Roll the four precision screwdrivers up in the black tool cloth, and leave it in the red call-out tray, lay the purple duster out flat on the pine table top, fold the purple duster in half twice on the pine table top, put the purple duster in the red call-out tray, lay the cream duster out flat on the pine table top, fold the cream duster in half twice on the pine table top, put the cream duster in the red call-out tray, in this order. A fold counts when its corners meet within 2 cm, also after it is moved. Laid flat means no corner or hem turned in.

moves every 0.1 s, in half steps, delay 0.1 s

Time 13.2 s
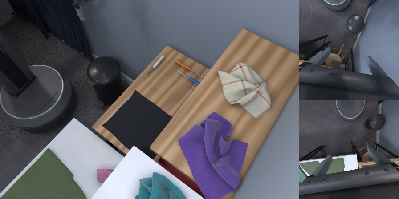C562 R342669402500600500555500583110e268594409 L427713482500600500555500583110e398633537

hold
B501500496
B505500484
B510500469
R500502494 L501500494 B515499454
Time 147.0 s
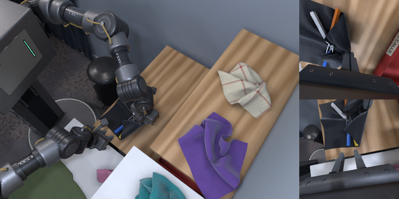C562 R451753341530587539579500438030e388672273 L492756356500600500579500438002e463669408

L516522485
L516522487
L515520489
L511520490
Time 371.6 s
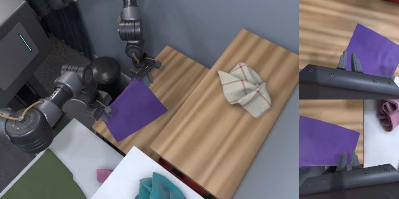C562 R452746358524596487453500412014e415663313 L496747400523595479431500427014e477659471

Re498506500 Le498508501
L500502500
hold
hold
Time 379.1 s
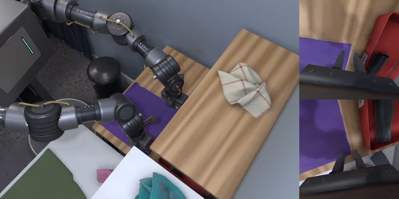C562 R491758326522596482576472441029e419673325 L526758371517598488577479440028e471679421

L452502535505500505494
L443500545504500507500e529476582
L441500547504500507497e521474571
L437502546504500507500e515472564
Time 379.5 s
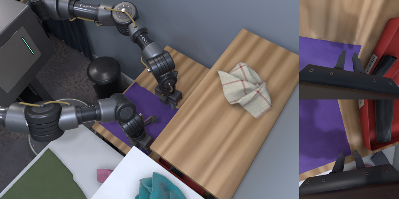C562 R491758326522596482576472441029e419673325 L516759379513599490578484439019e476676435

L437502544506500508500e511476554
L439502544506500508500e507474545
L441502547506500508495e506476543
L439504546506500508500
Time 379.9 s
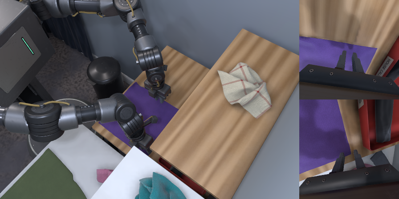C562 R491758326522596482576472441029e419673325 L504759388508599494578490439014e478671446

L439502544504500509497e504488542
L440500543504500509500e502486540
L441500545506500508500e501484535
L439502544506500508500e500488531
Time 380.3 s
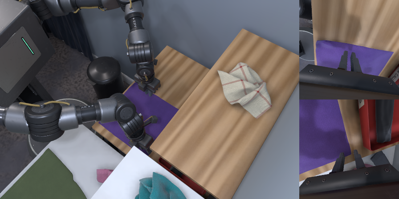C562 R491758326522596482576472441029e419673325 L491759397503600498579496439011e479668454

L442502541504500507500
L465500526503500505500
L487500509501502502503
hold
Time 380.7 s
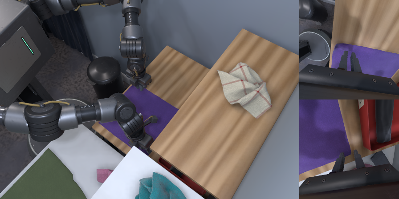C562 R491758326522596482576472441029e419673325 L484760402500600500579500438011e479667458

hold
L500500500500500500495
hold
hold
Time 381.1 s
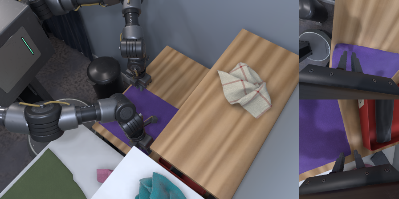C562 R491758326522596482576472441029e419673325 L484760402500600500578500438008e479667458

hold
L498506501500500500506
L497514503
L497520503
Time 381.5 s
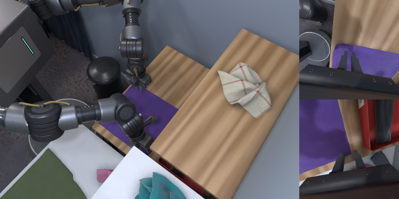C562 R491758326522596482576472441029e419673325 L483761402500600500578500438014e479668458

L499520504
L497520503
L497518503
L494510509
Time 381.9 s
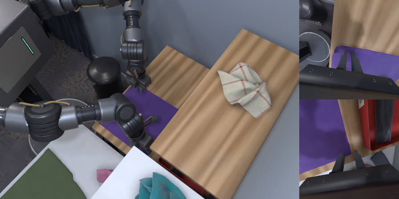C562 R491758326522596482576472441029e419673325 L483765403500600500579500438014e479671459

L493504513
L490500516
L488500515
L488500515
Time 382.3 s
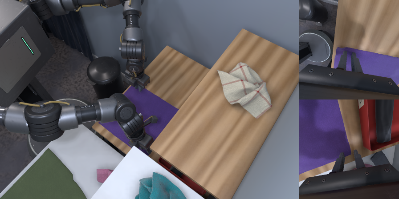C562 R491758326522596482576472441029e419673325 L481766406500600500578500438014e479672461

L490500516
L489500518
L490500516
L490500516
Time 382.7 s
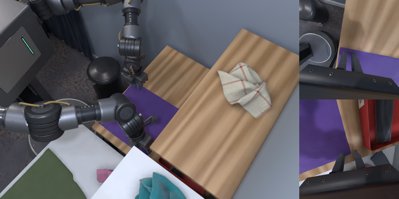C562 R491758326522596482576472441029e419673325 L479766409500600500578500438014e479672464

L492500515
L492500515
L492500515
L492500515
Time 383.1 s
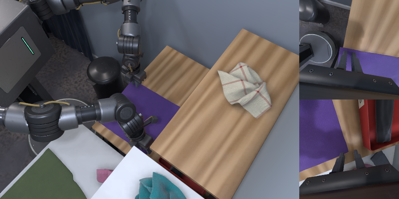C562 R491758326522596482576472441029e419673325 L478766412500600500578500438014e479672467

L492500515
L496500509
hold
hold
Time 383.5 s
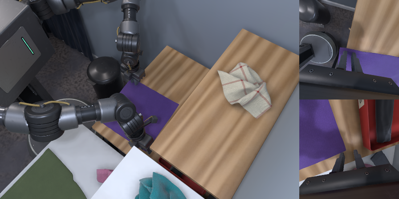C562 R491758326522596482576472441029e419673325 L477766414500600500578500438014e479672470

L500498500
L500488498
L501478496
L501474494e498478493
L504474491502500500503
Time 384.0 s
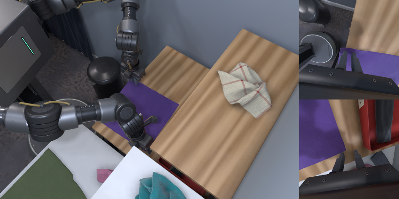C562 R491758326522596482576472441029e419673325 L477762414500600500578500438014e479669469

L516478477
L527484466500500500506
L535488459
L535488459
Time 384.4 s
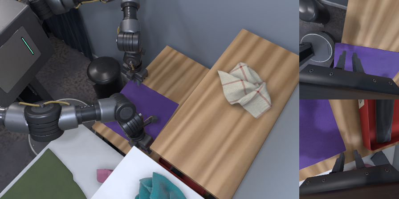C562 R491758326522596482576472441029e419673325 L482759408500600500579500438020e479667464

L523492473
L509496490
hold
hold
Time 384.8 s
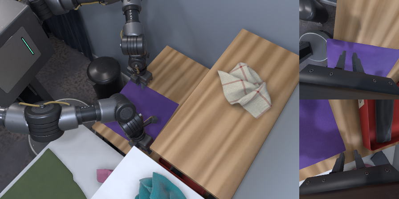C562 R491758326522596482576472441029e419673325 L485758404500600500578500438020e479666460

hold
R499502504502500500500 L525504484499498498500
R500504508503498503500 L550506467499496498503
R501508511 L564508458499496498500
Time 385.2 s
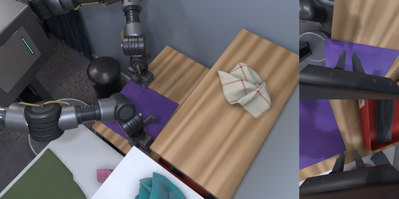C562 R491758326521596483576473441029e419673325 L488758403501600499579499439020e479667460

R501508511503496503500 L564508458497498497504e498504452
R499506512503496503500 L564506458497498495500
R499504512503498505500 L562506460497498495500
R499506512501498504500 L562506460497498495500
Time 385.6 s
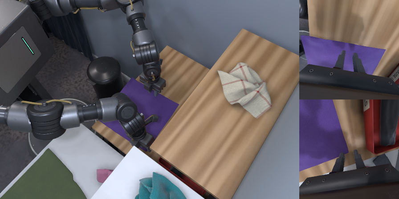C562 R491760329519597486578476442029e419675329 L503760393503600498580497440024e478669447

R499506512501498502500 L563508462497496495500
R501506513503496503500 L564508460497496495500
R499506512 L562506458497498495504
R499506512503498503500 L562508460497498495500
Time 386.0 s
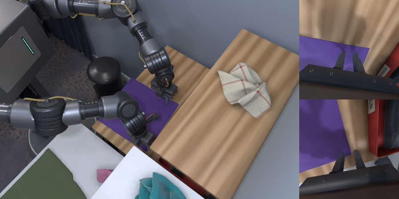C562 R491761332517598488580479443029e420677331 L515761385505600496581494442024e476673434

R499506510503498503500 L559508463497496495500
R500508506501498502500 L539508475
R499510504 L517510488
R498510500 L502510499500500498500
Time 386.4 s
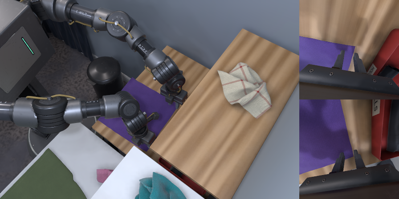C562 R491763333516598489581481444029e420679334 L524763380507600495582492443028e471678421

R500510500 L500510502
R500510500 L500510500
R500510500 L502510499
R501506496500502500500 L503506495499502498500
